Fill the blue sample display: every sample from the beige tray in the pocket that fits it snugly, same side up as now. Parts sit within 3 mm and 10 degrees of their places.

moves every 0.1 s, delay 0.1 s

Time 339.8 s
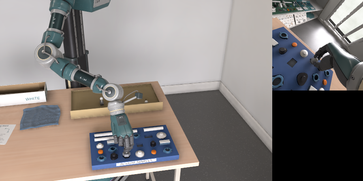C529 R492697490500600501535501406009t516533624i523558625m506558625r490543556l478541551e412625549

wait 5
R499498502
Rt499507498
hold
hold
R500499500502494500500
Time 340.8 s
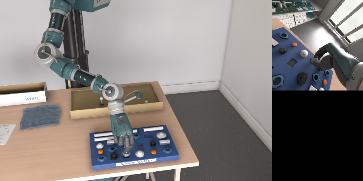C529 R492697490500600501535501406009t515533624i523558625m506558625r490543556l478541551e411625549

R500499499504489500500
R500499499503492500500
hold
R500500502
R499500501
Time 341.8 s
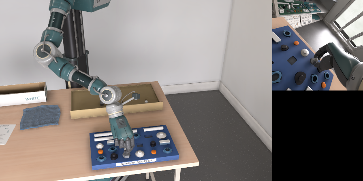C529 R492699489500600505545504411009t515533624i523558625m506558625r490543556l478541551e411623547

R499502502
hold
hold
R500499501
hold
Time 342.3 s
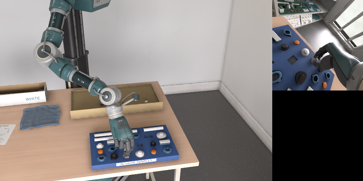C529 R492700489500600505545504411009t515533624i523558625m506558625r490543556l478541551e412623547

Rt499505499i500498499m500496498
Rt500502500i500499500m500499500
Rt500499500i500501500m500501500
Ri500502500m500502500
Rt500498500i500503500m500502500
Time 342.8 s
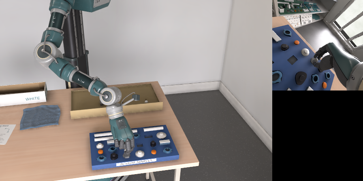C529 R492700489500600505545504411012t515532625i524559625m506560625r490543556l478541551e412623547

Rt500498500i500503500m500502500
Rt500497500i500503500m500503500
Rt500499500i500503500r500499502l500499501
Ri500503500m500502500r500497503l501497503
Rr500498506l501498505
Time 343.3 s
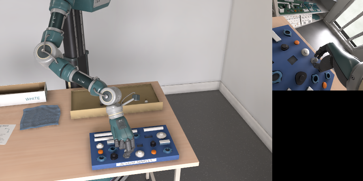C529 R492700489500600505545504411018t515529625i524563625m506563625r490542557l478541551e412623547

Rr500499504
hold
Rr500500502l500500502
hold
Rr500500502l500500502
R500497502t500498500i500501500m500502500r500500502l500500502
R501488505500498500500r500500502e494493494
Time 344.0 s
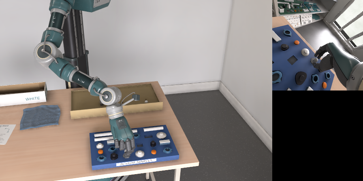C529 R492700489500600505545504411019t515530625i524564625m506564625r490540563l479539558e412623547

R502478511500496500500t500499500r500500502l500500502
R505478528500492500500
R510483545500488500500
R512491555500484500500
R513497558500481499500
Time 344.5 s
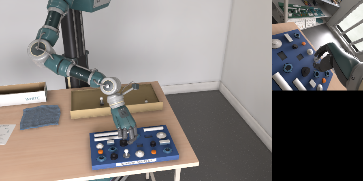C529 R495691503499600504557504418022t515528625i524565625m506566625r490540566l478539560e404620546

R513500559500479499500
R514500559500478499500
R514500559500477499500e498498499
R513500559500476499500
R513499558500476499500
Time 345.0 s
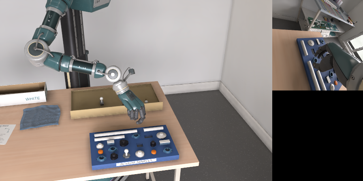C529 R501691531499600503582503444022t515528625i524565625m506566625r490540566l478539560e401621548

R513500558500477500500
R513500559500477500500
R513500559500478499500
R513500557499481499500
R512501554499484499500
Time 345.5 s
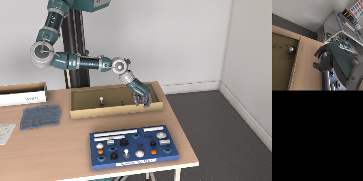C529 R509691565499600502599501487022t515528625i524565625m506566625r490540566l478539560e407626550

R510503547500487499500
R508506537500490500500
R505509525500494500500
R503511515500497500500
hold
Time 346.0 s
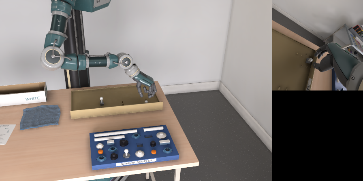C529 R513694585499600501600501506022t515528625i524565625m506566625r490540566l478539560e413631556

R500502502
R500500501
hold
hold
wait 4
R499506501
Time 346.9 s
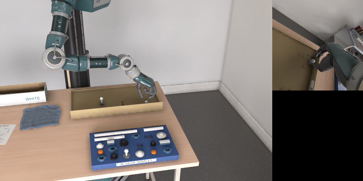C529 R513695586499600501600501506022t515528625i524565625m506566625r490540566l478539560e413632556

R499512501
R499514502
R500513501
R500509501
R499505500
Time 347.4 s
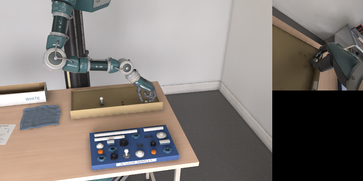C529 R513702586499600501600501506022t515528625i524565625m506566625r490540566l478539560e413633558

R499502501
hold
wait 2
Rt500506500i500495500m500495500
hold
Rt500506500i500495500m500495500
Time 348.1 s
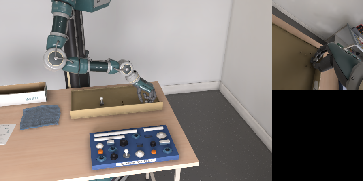C529 R513702586499600501600501506017t515531625i524563625m506563626r490540566l478539560e413633558

Rt500505500i500495500m500494500
Rt500501500i500495500m500499500
Ri500494500
Rt500505499i500499500m500497499
Rt501510497i499498499m500494498r500500499l501500499
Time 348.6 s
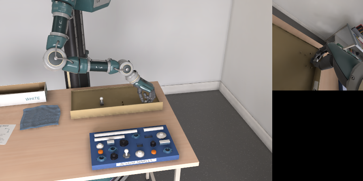C529 R513702586499600501600501506010t515533625i524557626m506561626r490540566l478539560e413633558

Rt501512496i499498498m500493497r500500497l501500497
Rt501511497i499496498
R500492501t501509497r500500497l501500497
R500480501m500494498r500500497l501500497
R500466498500502500500
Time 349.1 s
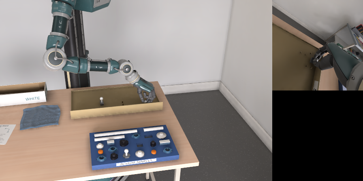C529 R513700586499600501600501506008t516535625i524557625m506560626r490540562l479539557e413632557

R499457493500504500500t500510497r500500497l500500498e496487484
R497462478500510500500r500500497l500500498
R495478458500518500500t500511497i499495498m500493497
R494492446500526500500t500512496r499501498l500501498
R494498443500531500500t500511497
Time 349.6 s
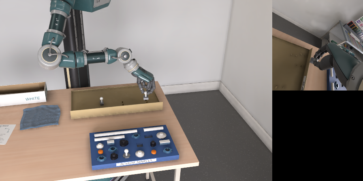C529 R512684572500600501599500486008t515535625i524557625m507560626r491540558l479539553e408627552

R494499445500533500500t500510497i499497499
R494500447499534500500t500511497i499496499r500501499l500501499
R495500449499535501500t501513496
R495500451500535501500i499495499m499492497r500501499l500501499
R495499450499534500500i499495498r500501499l500501499e515508507
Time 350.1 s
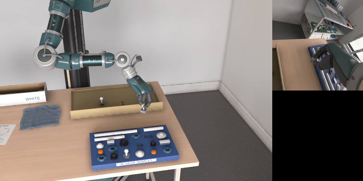C529 R509684543500600502572501430008t515535625i524557625m507560626r490542557l478541551e409631557

R494500448499534500500e520507504
R494503447499534501500r500501499e525507503
R494507447499532501500
R495514454499527500500
R497523468499521500500
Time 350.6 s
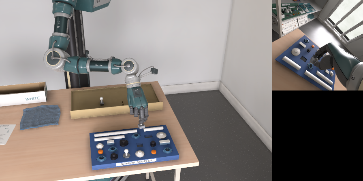C529 R506686514500600501519501402008t515535625i524557625m506560626r490543556l478542551e421634559

R498526482499514500500
R499523494499507500500
R500516500500503500500
Rt500511497i499497499m500493497
Rt500509497m500494497
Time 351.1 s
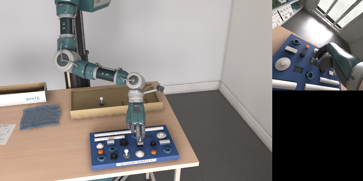C529 R506697507501600501501501400008t515535625i524557625m506560626r490543555l478542551e427636561

hold
Rr500500501
Rl500500501
R500500501
hold
